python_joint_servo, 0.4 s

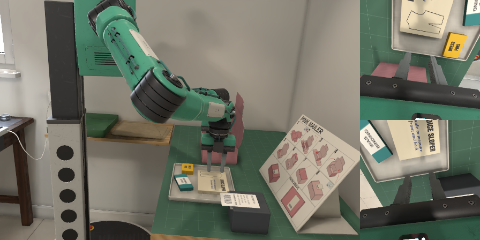R joints 35 62 -68 115 56 -75 -25, 426 -328 118, 0 0 -100, 98 -22 0, 35. L joints 31 -6 -58 82 23 -103 -41, 470 -126 116, -1 0 -100, -98 21 1, 35. Torso joints 794. Base. Camera 134 -1263 577, 16 94 -29, 99 -15 5
right.servo_j([0.607, 1.089, -1.181, 2.006, 0.979, -1.316, -0.444])
right.gripper.move(0.035)
left.servo_j([0.539, -0.109, -1.009, 1.428, 0.410, -1.801, -0.720])
left.gripper.move(0.035)
torso.move(0.794)
base.move(0.000, 0.000, 0.000)

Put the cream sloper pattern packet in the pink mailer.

right.servo_j([0.557, 1.005, -1.247, 1.835, 0.901, -1.191, -0.490])
left.servo_j([0.505, -0.119, -1.043, 1.248, 0.378, -1.612, -0.758])
torso.move(0.795)
